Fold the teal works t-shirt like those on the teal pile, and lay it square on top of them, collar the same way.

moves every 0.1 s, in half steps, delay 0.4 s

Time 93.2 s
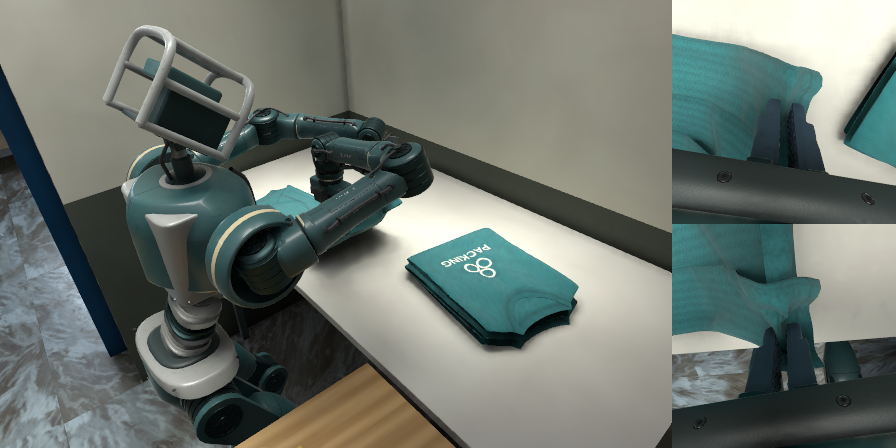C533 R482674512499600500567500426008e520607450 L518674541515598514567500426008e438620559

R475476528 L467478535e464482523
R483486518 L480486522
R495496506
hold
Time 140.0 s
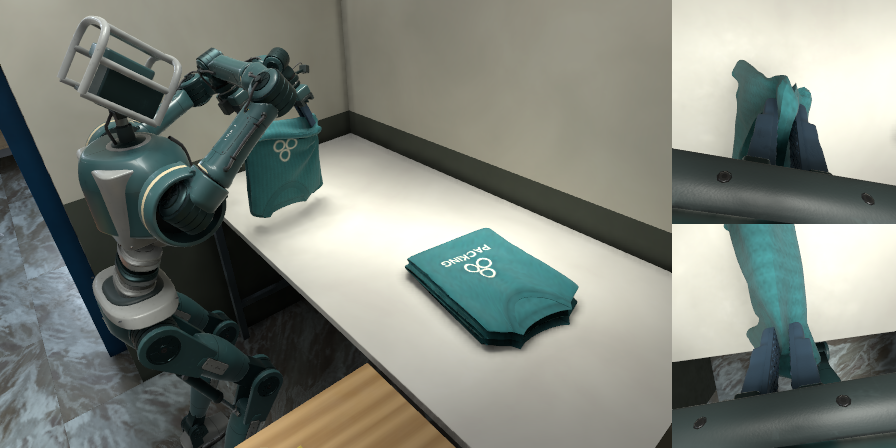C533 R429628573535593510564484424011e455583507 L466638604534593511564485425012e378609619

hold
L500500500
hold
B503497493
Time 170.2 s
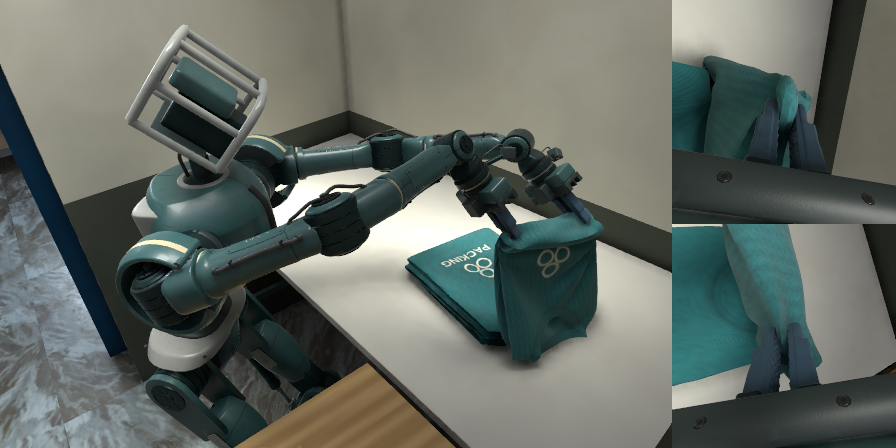C533 R574647444554582482539456419010e489605404 L618655467559569459534433434011e518629519

R487520521511500507500 L489518521507500505500
R489520521511500509500 L489518521507500505500
R489520521509500509500 L489520521509500505500
R487520525509500507495 L490520519509500505500
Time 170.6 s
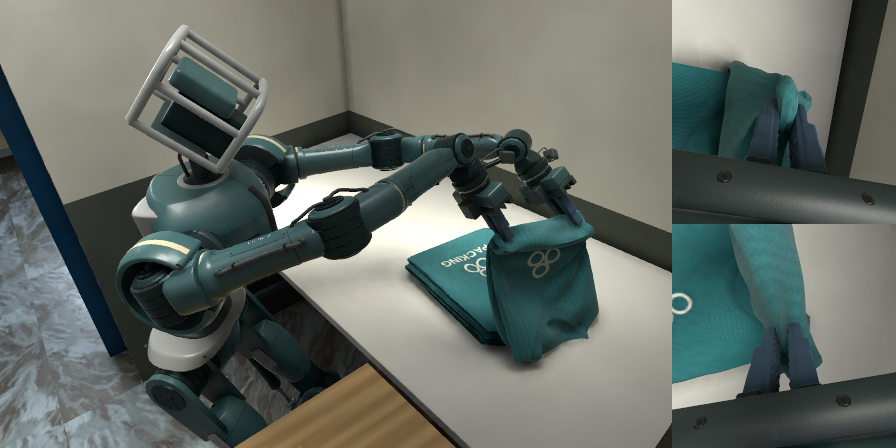C533 R571651449549587488541465416009e489607405 L616658471557574464536439430011e517630522

R487520523509500507500 L489520521510500503500
R489522523511500509500 L489522523510500503500
R489520523511500507500 L489520521507500505500
R492512515505500505500 L495512511
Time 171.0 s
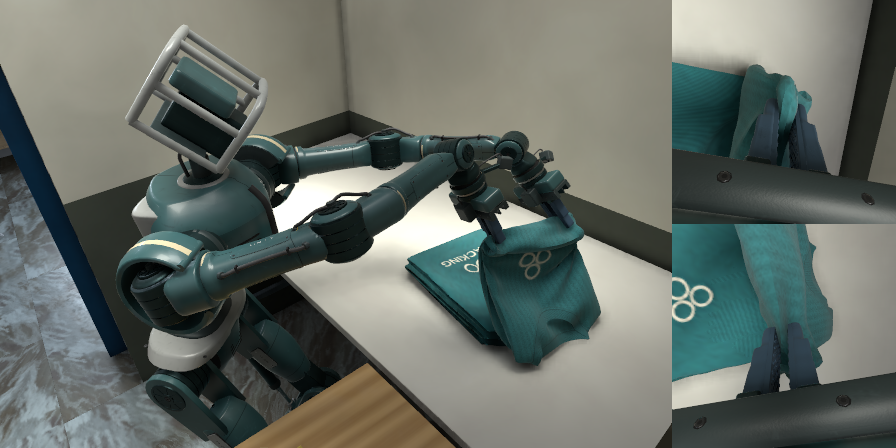C533 R569655453544590494543473414009e490610406 L614662475554578468538444427011e517631525

hold
hold
hold
hold
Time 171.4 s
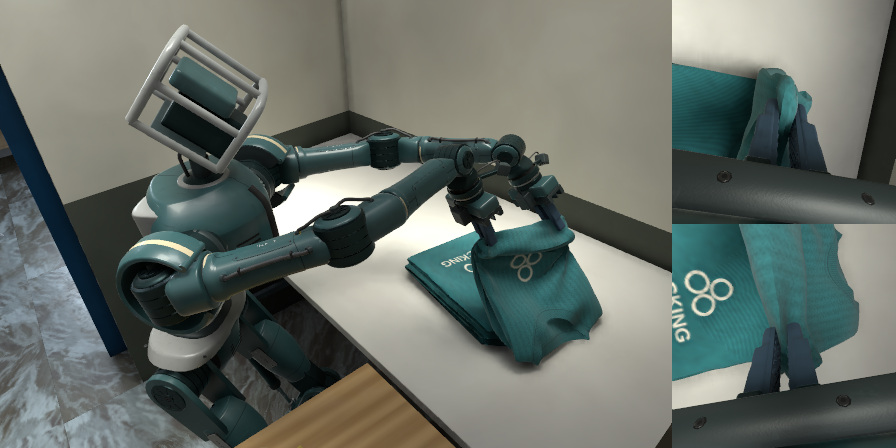C533 R567659458539592500544482412009e491613407 L612667480552581473539449423011e516632528

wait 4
R495510509504500500500 L495508509504500500500
R489522521508500503500 L489518521508500503500
R487526527507500505500 L487522527507500505500e493498521
R484526528507498505500 L487522525507500505500
R485526526508498503500 L489520523508500503500
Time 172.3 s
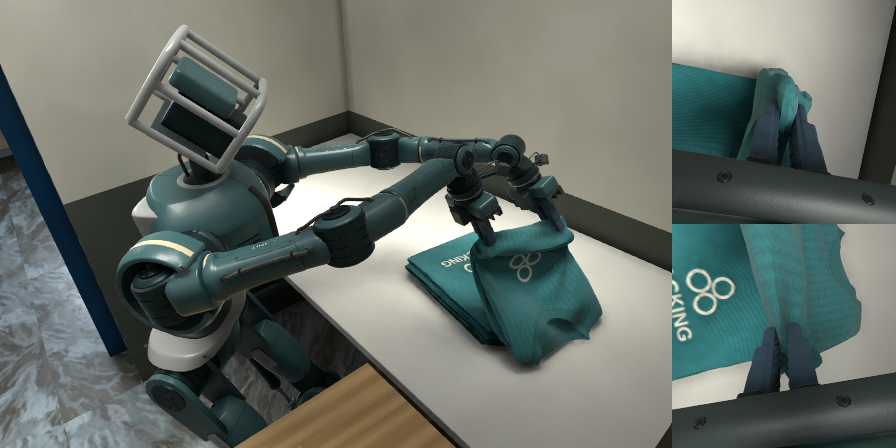C533 R566660459538593501544483412009e491613407 L611667480552581473539450423011e516632529

R487524525510500503500 L487520521508500503500
R487524525510500503500 L489520523508500503500
R487524527508500503500 L489520523507500505500
R487522525508500503500 L489520523507500505500
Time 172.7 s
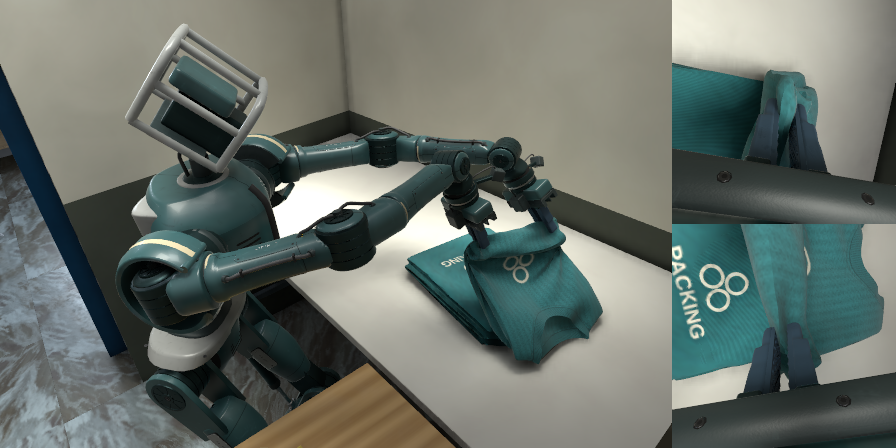C533 R564665464536593505545488411009e491615407 L609671485550584478541455421011e515632532

R487522525508500503500 L487518523508500503500
R487522525508498503500 L487518523508500503500
R485524524507498505500 L489516521507500505500
R487522525509500505500 L489518521507500505500
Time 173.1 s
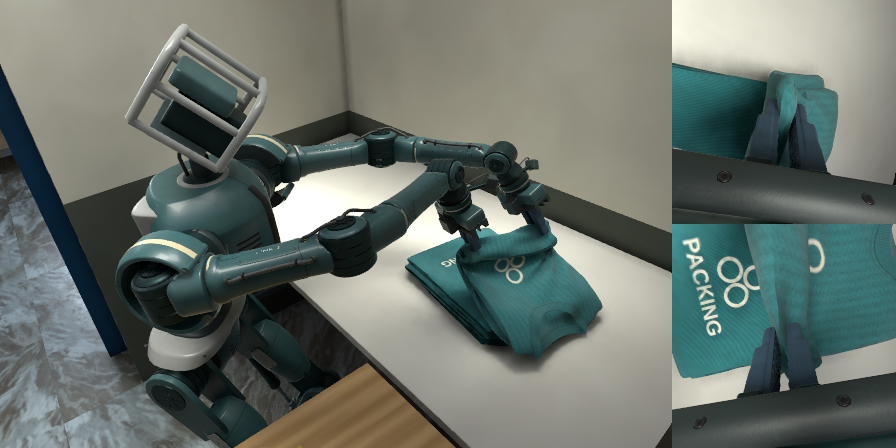C533 R561670469534593511545494411009e492619408 L607675489548586482541460418011e515633535

R487522525508500503500 L489518521508500503500
R487522527508500501500 L489516521510500503500
R487522525510500501500 L490516519509500505500
R487520523510500503500 L490516519507500505500
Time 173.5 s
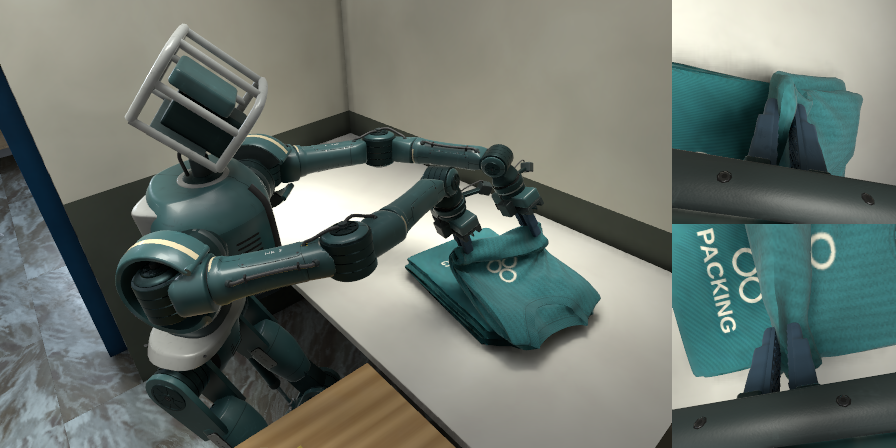C533 R559675474532593516545499411009e492622408 L604679494546588486542465416011e514634538

R487520523508500503500 L489516521507500505500
R487520525508500501500 L489516521507500505500
R489520525510500501500 L492516519510500503500
R489522523510500501500 L492514517510500503500
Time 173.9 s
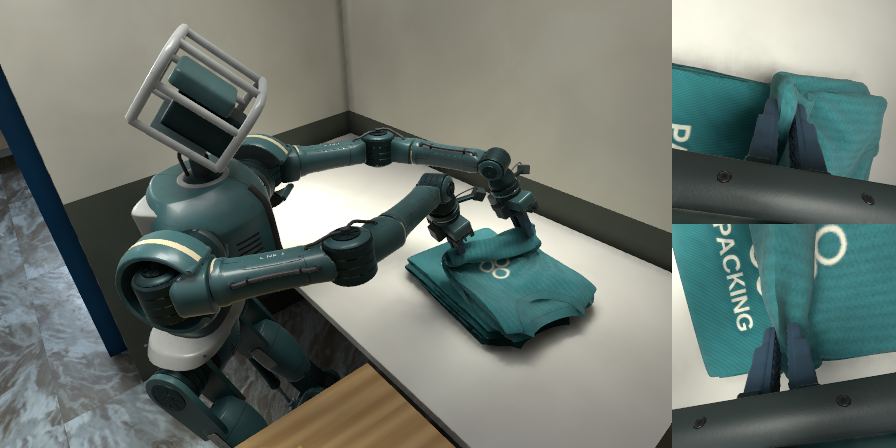C533 R555680480530593522545506411008e492625409 L602683498543590492543472414011e513635540

R487520525510500501500 L490514519507498505500
R485520524508500503500 L490516519507498505500
R487520525508500503500 L490516519509500505500
R489520523510500501500 L492516519509500505500
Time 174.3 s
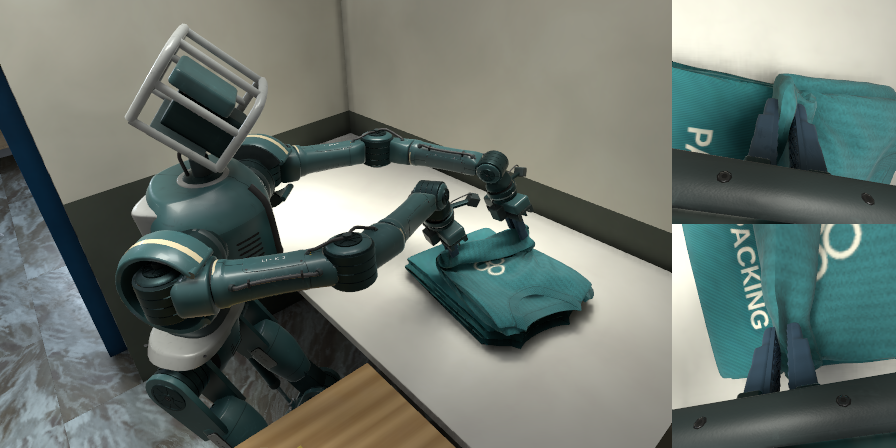C533 R553685485530592527545512411008e492628410 L600686503540591497544478413011e512636542

R487518523510500501500 L492514519509500505500
R487520523510500503500 L492516519509500505500
R487520525508500503500 L492516519507500505500
R492514517506500501500 L494512513506500503500
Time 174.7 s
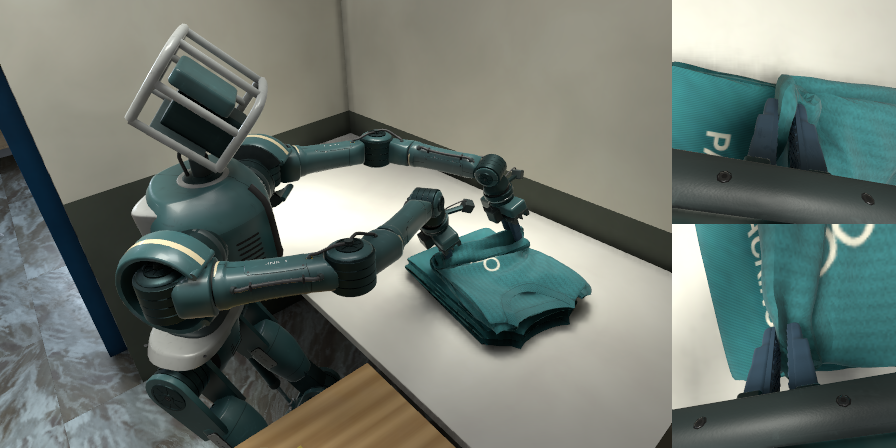C533 R551689489529590532544517412008e492632411 L598689506538592502545483412011e512636542

R495508507
hold
hold
hold
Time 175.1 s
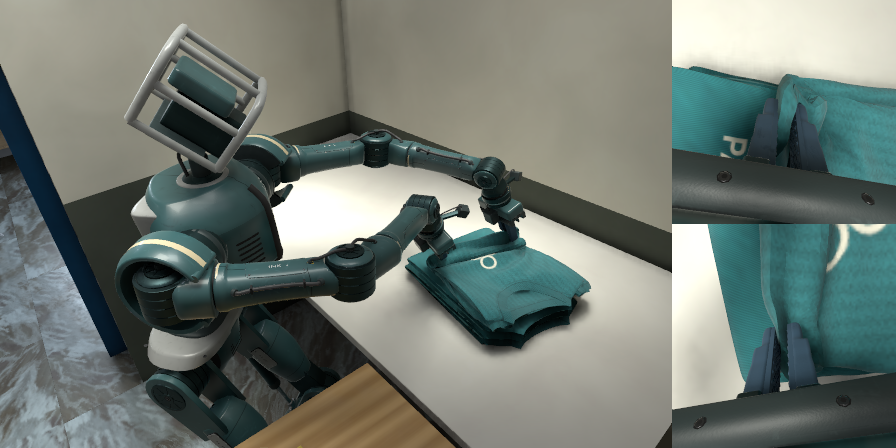C533 R548692494528588538544523413009e492635411 L596692509535593507545489411012e511637543

hold
hold
hold
hold
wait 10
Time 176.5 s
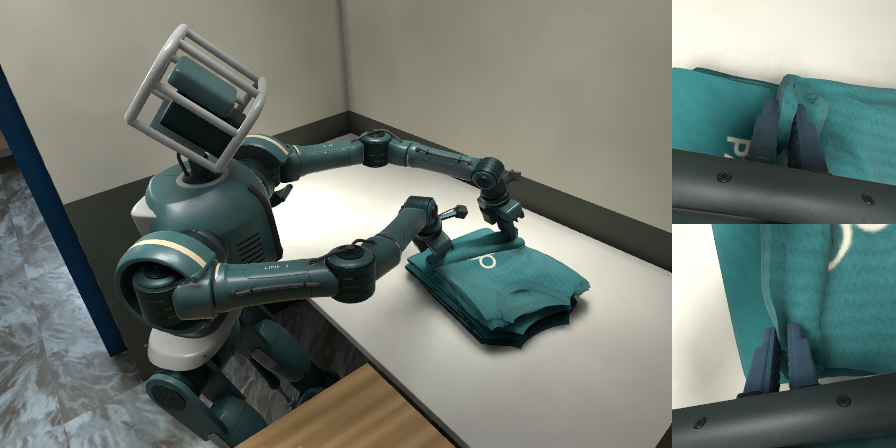C533 R548693495529587539544524413009e492635411 L596692510535593508544491411012e511637543

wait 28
R495504507 L497504508500498502500
R492500513 L494502513
R492498517 L494500517498500502500
R492498515 L494498515496500500500
R495498511 L497500512
R495498507500500502510 L499500508496500500510
R498498504500500500504 L500502504498500500500
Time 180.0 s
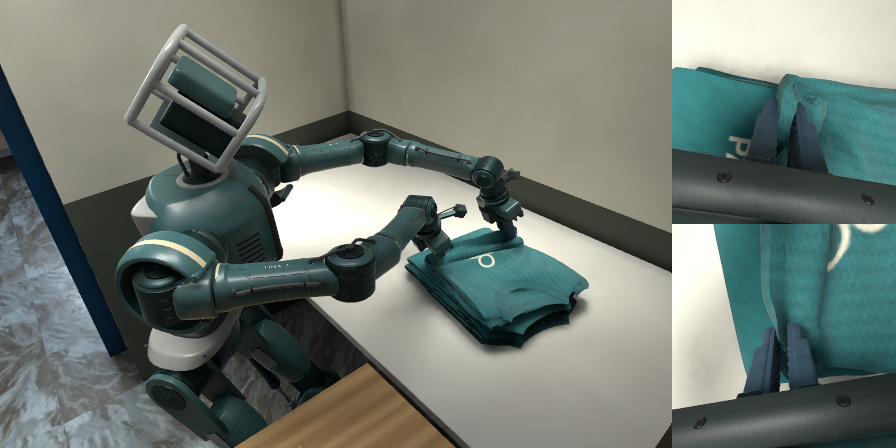C533 R547692496529587539544524413009e492635412 L595692511535593507545490411012e511637545

R502498500500500500509 L500502502504498502509
R502498498498500500500 L500500496506500503500e505492489
R500498498498500500521 L502498496504500502513e505488491
Re498492498 L500500500504500502500e505492493
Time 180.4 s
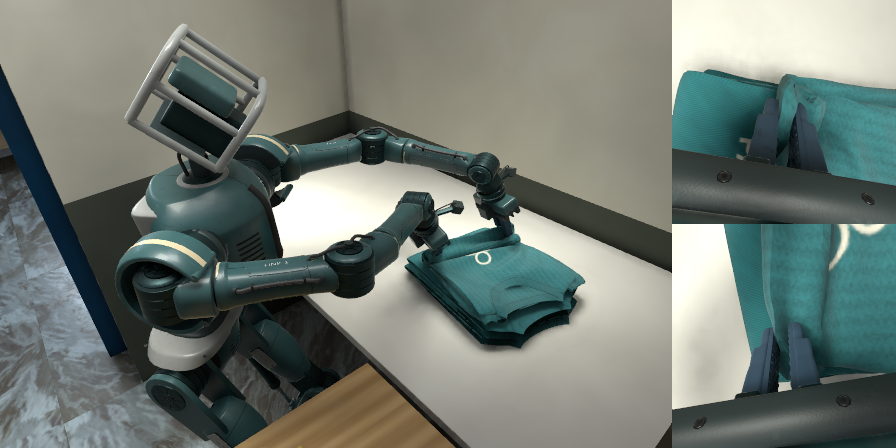C533 R546692499528588539544525414016e492635414 L594691514536593504545487411015e509637548

R502500498500500500516 L500500500504500502517e503502492
R502496498 L500500498504500500500e503500494
R500500500498500500516 L500502500504500500516
L502500498504500502500
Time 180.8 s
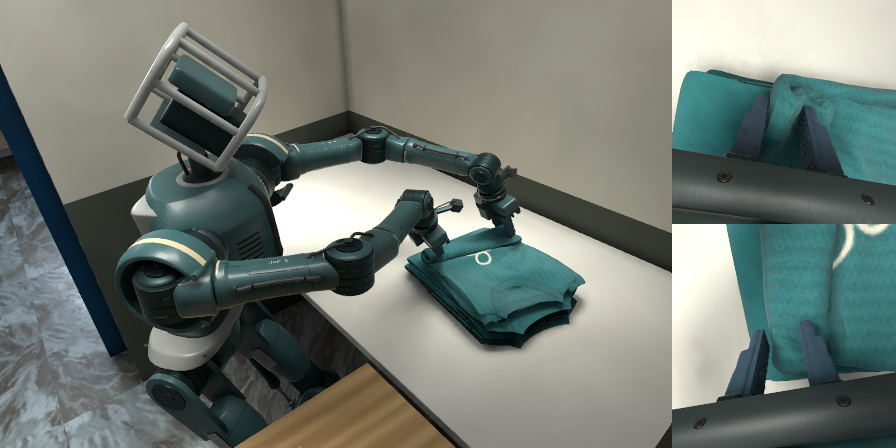C533 R546691499529588538544524413034e492634414 L594691514534594507545490411033e510635547

R500498498498500500517 L502500500506500503517
hold
R502500498500500498517 L500500500504500502517
R502500498 L500500498504500502500
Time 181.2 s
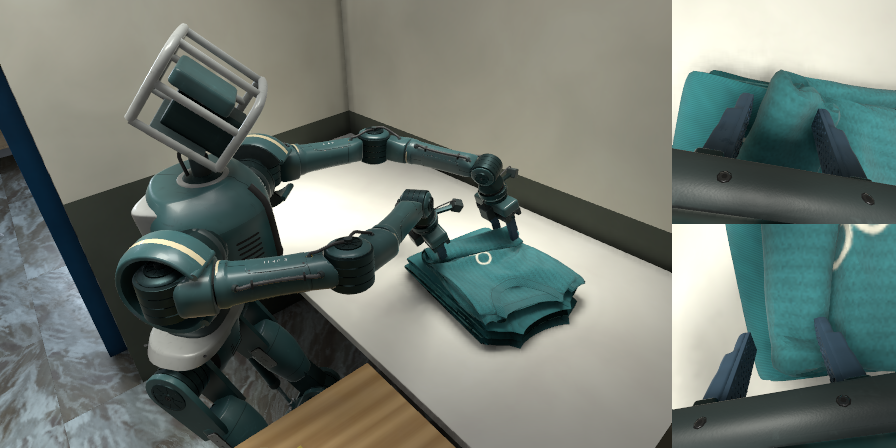C533 R546691499529588538544523413058e492633414 L594691514533594510545493411058e511635545

R502500496498500500516 L500500498504500502516
L502500498506500503500
R500500498
hold
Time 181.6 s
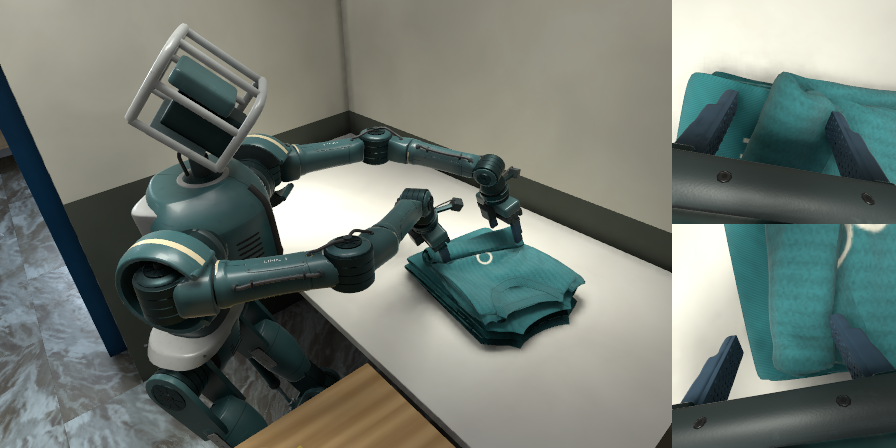C533 R546691498529588537544522413084e492633414 L594691514531594513545497411084e511635543

hold
hold
hold
hold
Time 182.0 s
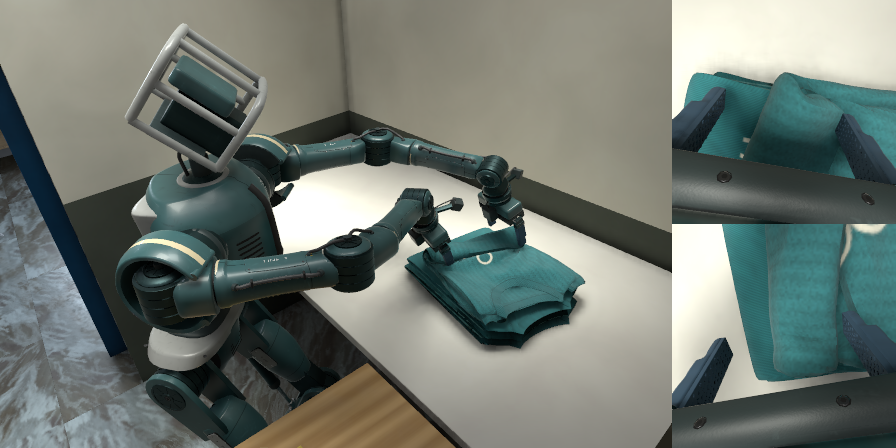C533 R546690498529588536544521413100e492632414 L595691513530594516545500411100e512635541

hold
R497494506504500500503 L495500507504500502500
R495490511508500503504 L492498513508500503503
R494490513508500503500 L492498515510500503500
R495490511508500503500 L492498515510500503503
R493490511508500503500 L492496517508500503500
R493492511510502503500 L492496519508500503500
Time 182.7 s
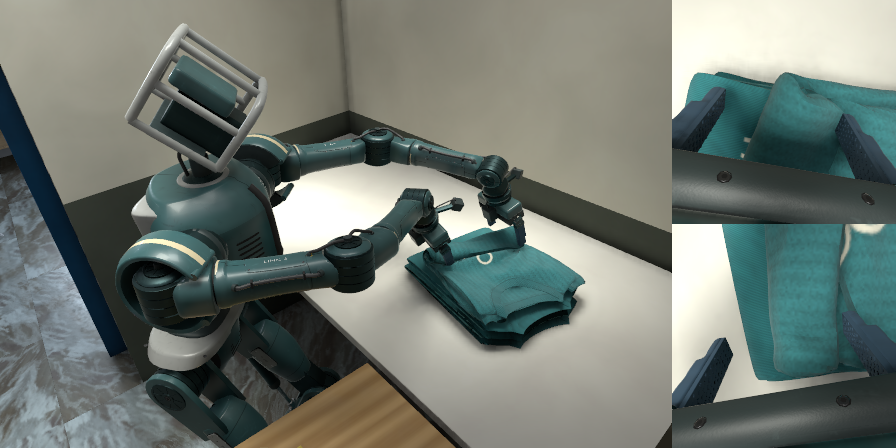C533 R546690498529588537544522413100e492632414 L594691514529594517545502411100e512635541

R494492513510502503500 L490498519507500505500
R494494513509500505500 L490498517509500505500
R494494513507500505500 L492496517509500505500
R495494511508500503500 L492496517507500505500
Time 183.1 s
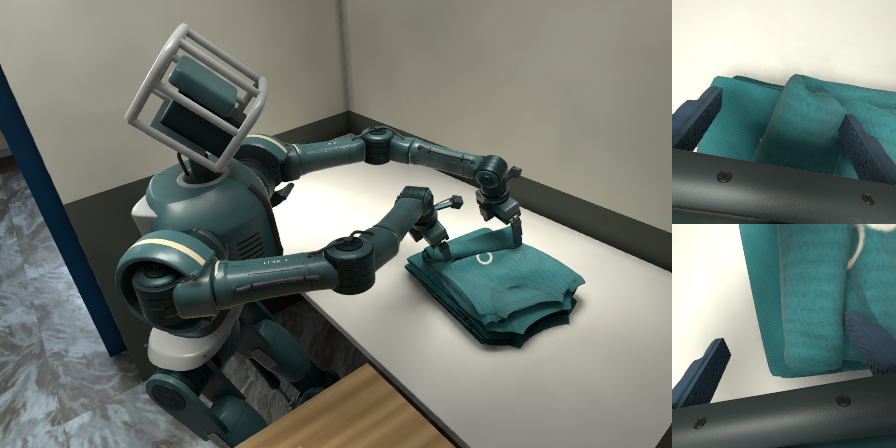C533 R545688500527586543543528415104e492633413 L592690517527594522545508411105e512634542

R495494511510500503500 L492496519507498505500
R495496511509500505500 L489496521510498503500
R492496513509500505500 L490496519510500503500
R492496513509500505500 L490496519509500505500
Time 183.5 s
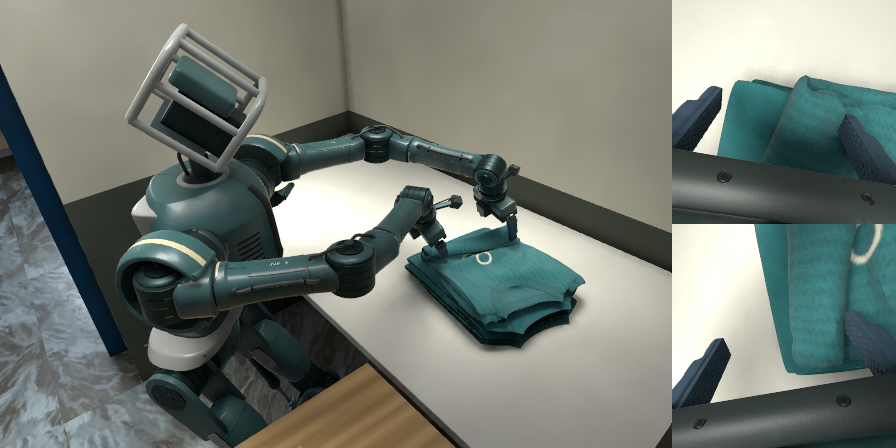C533 R544686503525584548542536416104e492634413 L590689521524593528544515412105e512633543

R495496511507500505500 L492496519507500505500
R497496510507500505500 L492498519507500505500
R495496511510500503500 L492498519509500505500
R495496511510500503500 L492496519510500503500
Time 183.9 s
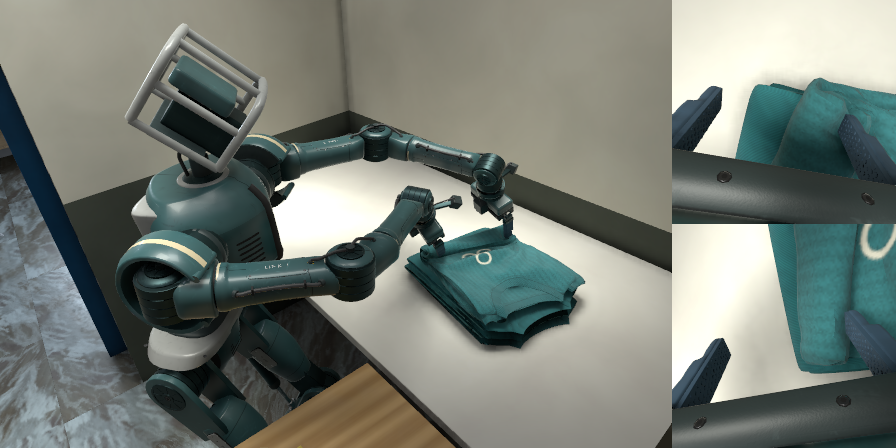C533 R542685506522581554541543419104e492635412 L588688525521591534544522413105e511632544

R495496511509500505500 L492496517508500503500
R492496513509500505500 L490496517507500505500
R492496513508500503500 L492496517507500505500
R495494511508500503500 L492496517508500503500
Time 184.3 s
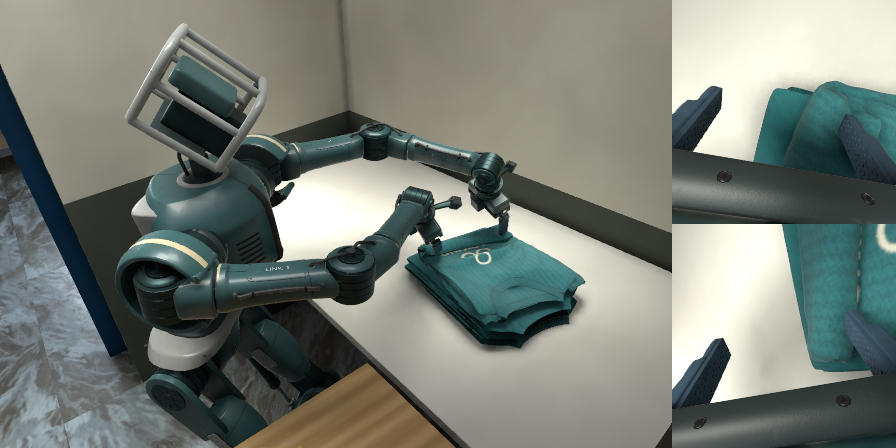C533 R541684509520578559539549422104e492637412 L586688529518590540543529415105e511632544

R495494511507500505500 L492498515506500503500
R495496511505500505500 L492496513506500503500
R495496511506500503500 L492494515506500503500
R495496511508500503500 L492496515506500503500
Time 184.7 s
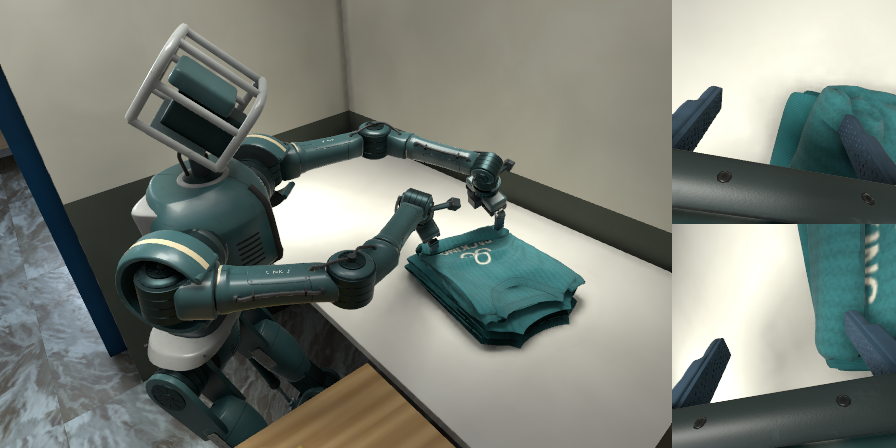C533 R540684511517575564537555425104e491639412 L584686533516588545542535416105e511631545

R495496511508500503500 L494496515506500503500
R495496511506500503500 L494496513506500503500
R493494511508500503500 L492494513505500505500e500490502
R493494511507500505500 L492494513505500505500
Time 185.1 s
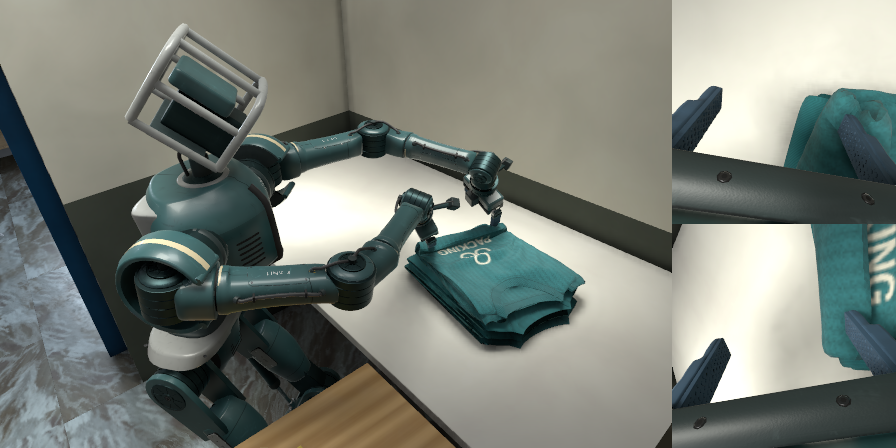C533 R539682514515572568536560428104e491641412 L583686536514586549542539418105e510631547

R495494509507500505500 L495496511506500503500
R495496509506500503500 L495498511506500503500
R497498508 L497498508
hold
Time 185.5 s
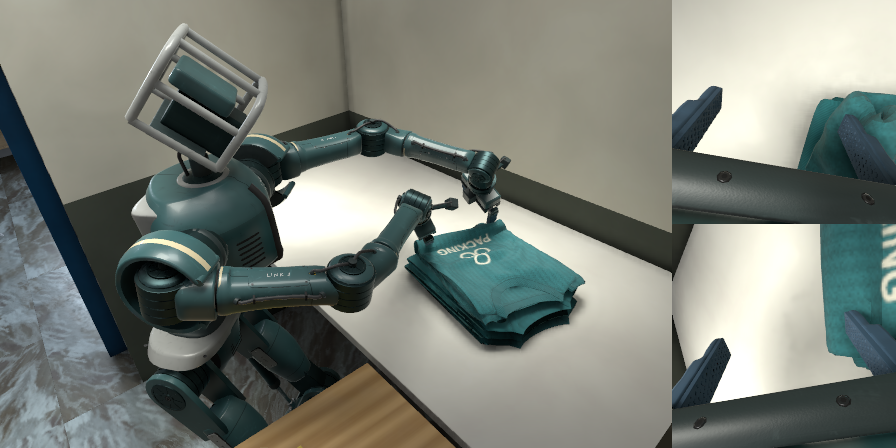C533 R537681516514568572534564432104e491642413 L581685539512584552541544420105e510630548

hold
L500500500
hold
R500498500 L500498500
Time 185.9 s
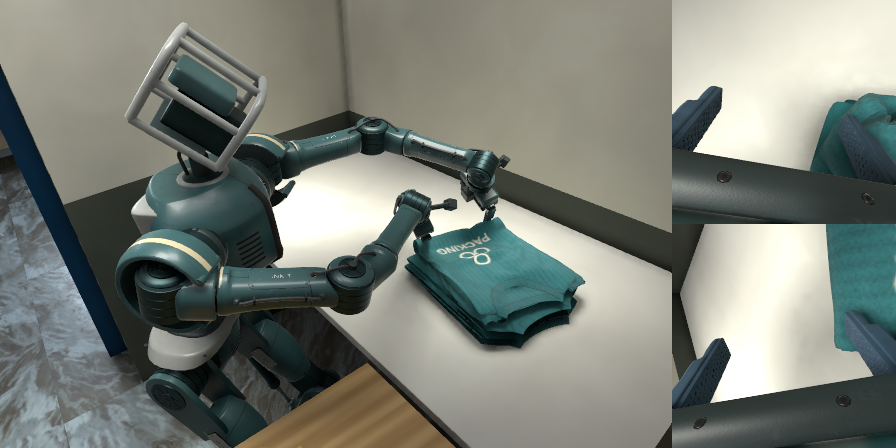C533 R536681518512566574533568434104e490643413 L580684541510583555540547421105e509629548

R500486498 L500486500
R500472498496498500500 L500472500498500498500
R500466498494498497500 L500464500496500498500
R500466500494500497500 L500466500496500498500
R500468498496500498500 L500468500496500500500
R500470496496500498500 L500468500496500500500
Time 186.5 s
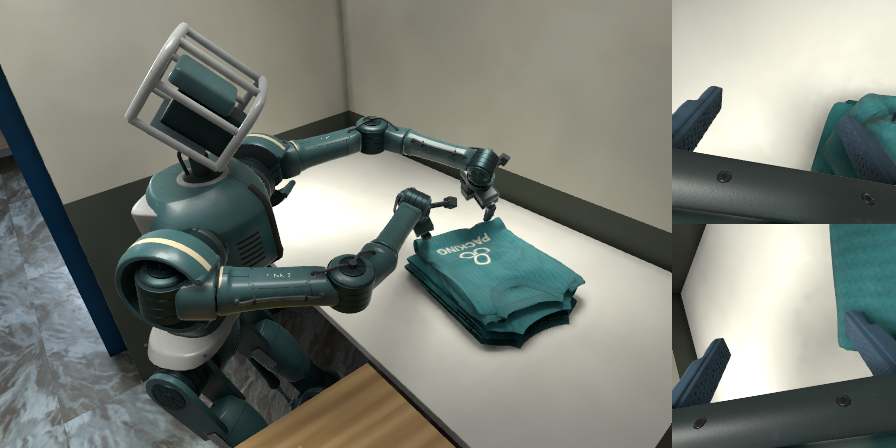C533 R536679518512566574533568434104e491643413 L580682541511583555540547421105e509629548

R502472496494500497500 L500470500496498498500
R502474496494500497500 L500474500
R501476490490500499500 L500478500496500498500
R502478482484502498500 L500478500494502499500
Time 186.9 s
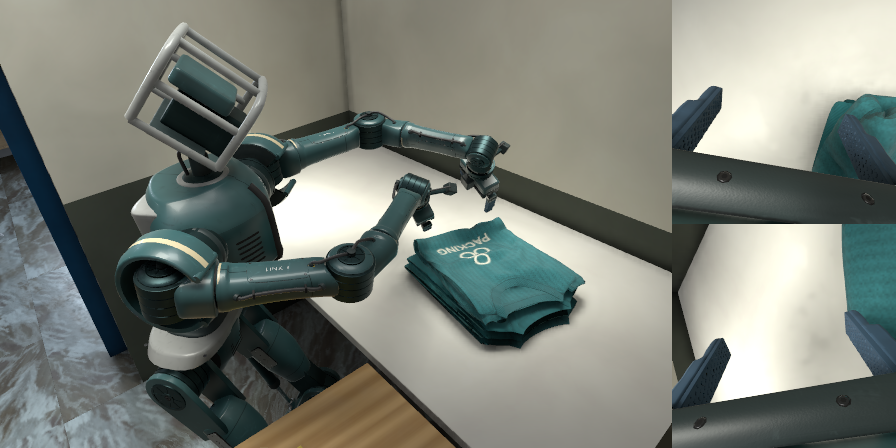C533 R536671518513569572535564432104e491637414 L580674541512584552540544420105e508626550

R501478472482504498500 L498478502494502499500
R501480460482504498500 L496480501494500499500
R503480444482504498500 L494480501494500499500
R502480438482504498500 L492480501494502499500
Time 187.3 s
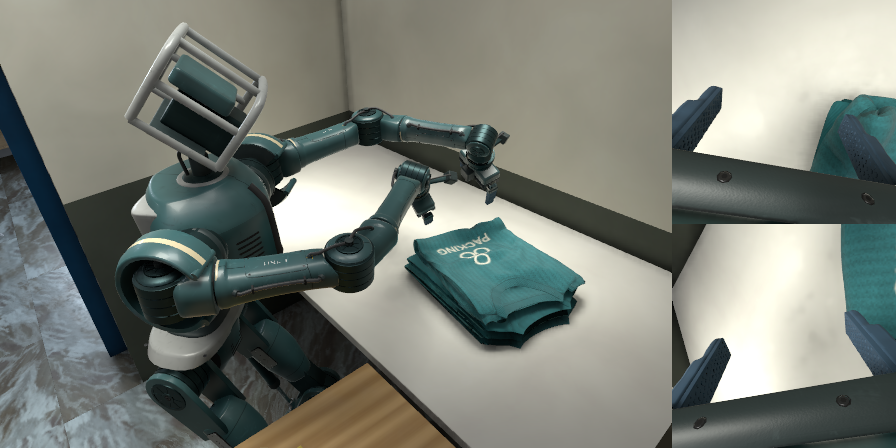C533 R537665516514573567536559428104e492632414 L580669541513586550541541419105e508624551

R501480430482504498500 L490480503494502499500
R502482422482504498500 L490480503494500499500e486484514
R502482416482504498500 L489480505494500499500e488488515
R501482411482504500500 L487480504494500499500e484492518
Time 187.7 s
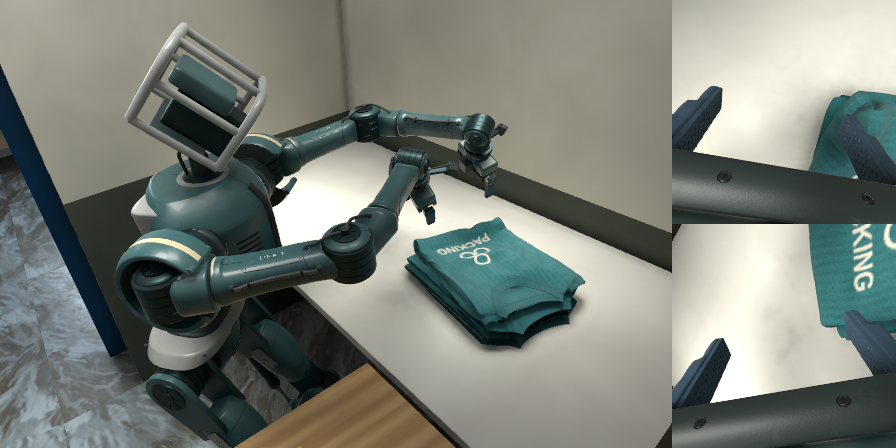C533 R537661508517580558534550420104e492624411 L579665542514588546541538417105e506622553

R501484411482502500500 L483482504494502499500e486492518
R501488409482502498500 L483482506494502499500e483494520
R503488408482504498500 L483482506492500499500e483496520
R503488410482504498500 L481484506492500499500e483498520
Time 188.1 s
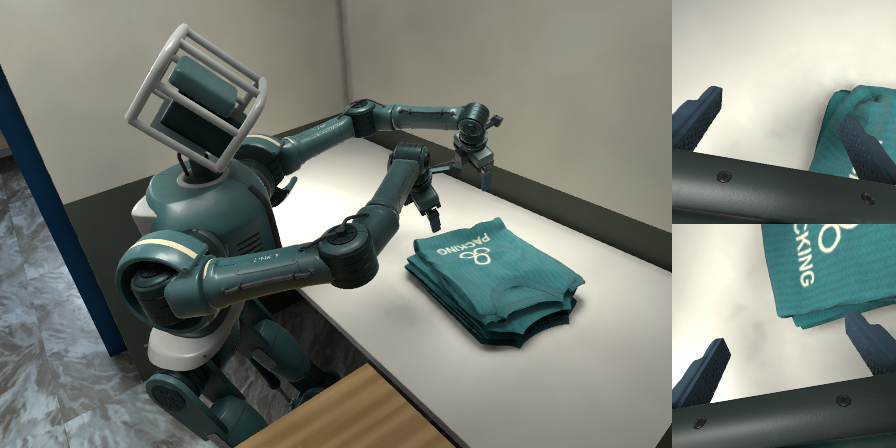C533 R537657491521586546533538413104e492617400 L577660542515589542541533415105e504620556

R504490416482504498500 L479484506494500499500e483500520
R504492418482504498500 L479484506494502499500
R504494422486506500500 L477484507494502499500
R505496424490506503500 L477486509494500499500
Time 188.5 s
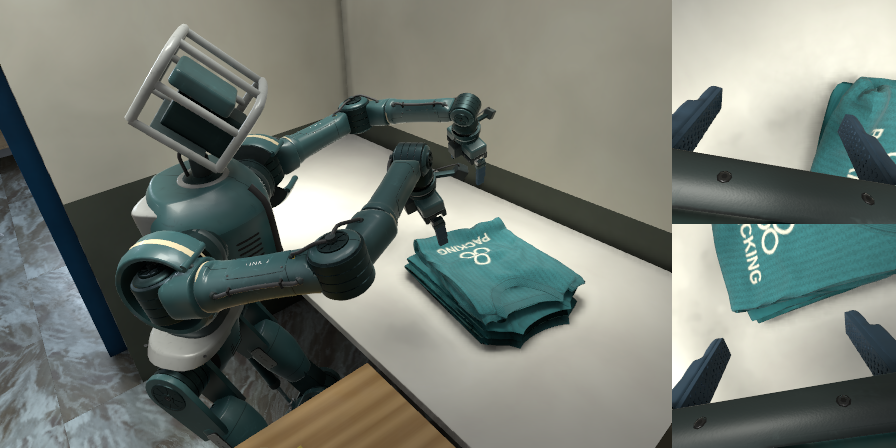C533 R538653469524592532531525408104e490612387 L573656544516592537540528413105e500619561

R505496426491508505500 L475486507494500499500
R505496426493508505500 L475488507494500499500
R505496424493508505500 L473488509494500499500
R507496424493508505500 L471490509494502499500
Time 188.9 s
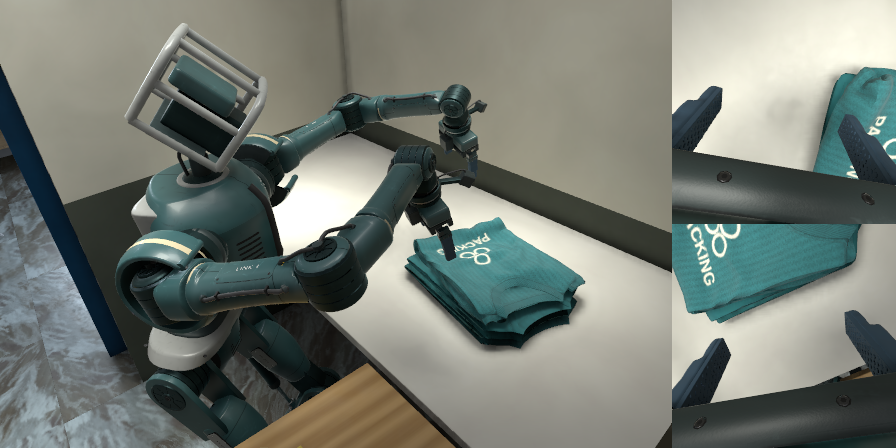C533 R538652453525594522528514405104e486609378 L569653545517593533539524411105e496619565

R508496422494508503500 L469490508494502499500
R508496422494508503500 L469490510494502499500
R508496422494506503500 L469492510492500499500
R508496422493506505500 L469494510492500499500
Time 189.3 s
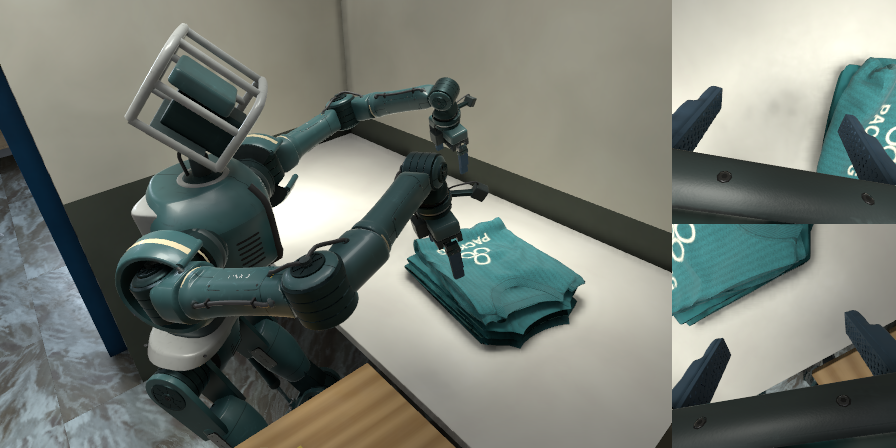C533 R540651435523596515521510403104e483608369 L562650547518594528539519410105e492619570

R508498422493508505500e479494473 L467494510494502499500
R508498420494508503500 L465494510494502499500
R510498419494508503500 L465496510494500499500
R509498423494508503500 L467498510494500499500
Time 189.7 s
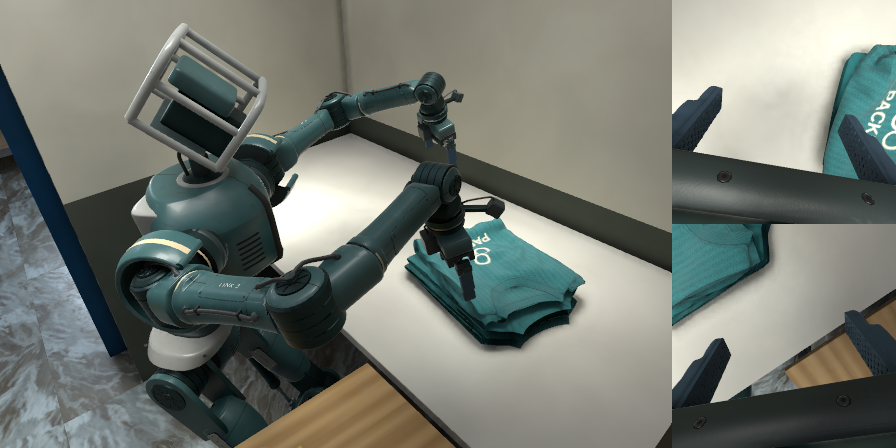C533 R541650418521597509516506401104e478608361 L555648549520595523538514409105e486620575

R506500450 L479500507
R500500482498502502500 L492500503
hold
hold
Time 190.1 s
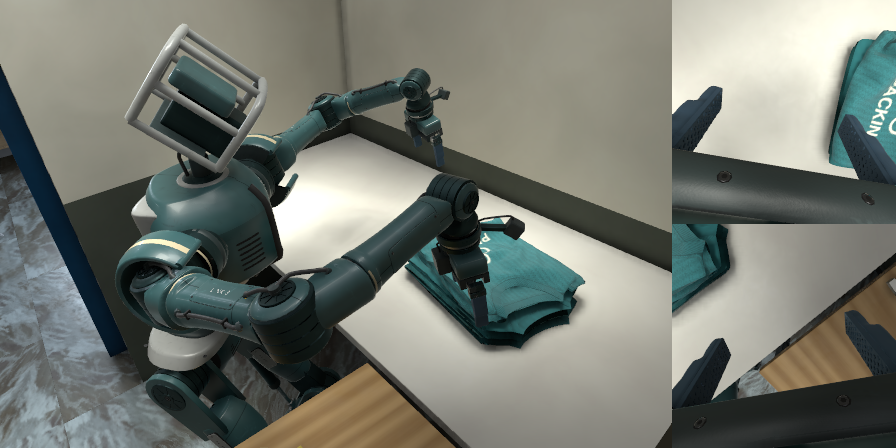C533 R543649401518598504510502401104e474608355 L548647551521596519538510408105e479622579

hold
hold
L520510484496514501493
L540518467494528501487
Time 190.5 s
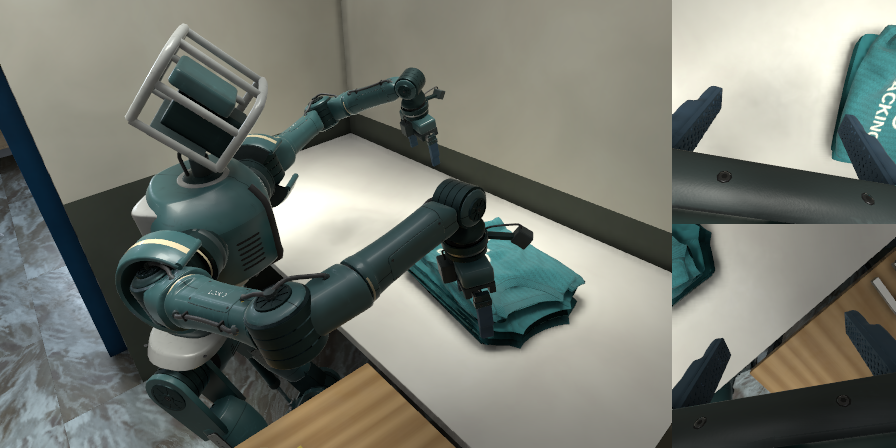C533 R543649396517599502508501400104e473608353 L546647552521596518538509408105e477623581

L547524459494534501500
L545522459494534499489e524496485
L545524461494534499500e522492485
L543522463494534499494e524494483
L541524465494534499500e524502483
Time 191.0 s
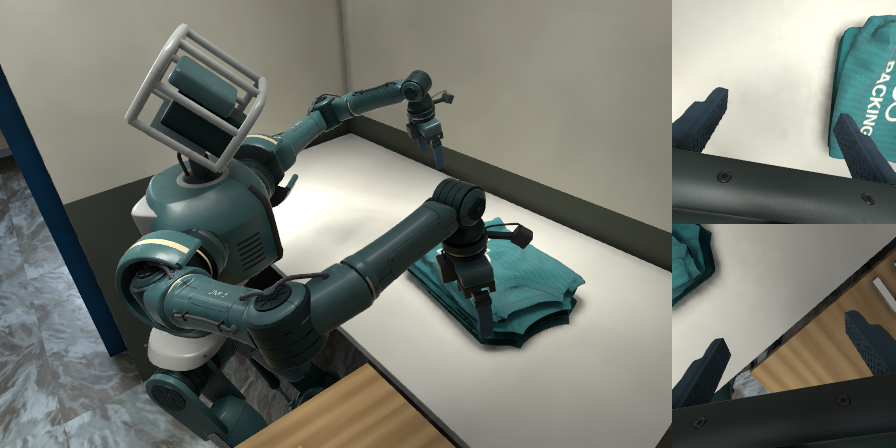C533 R543649396517599502508500400104e473608354 L551649547522597512525507403092e479623579

L540524467494534499493
L540524467492534501500
L538524466492534499494
L536526468494534499500
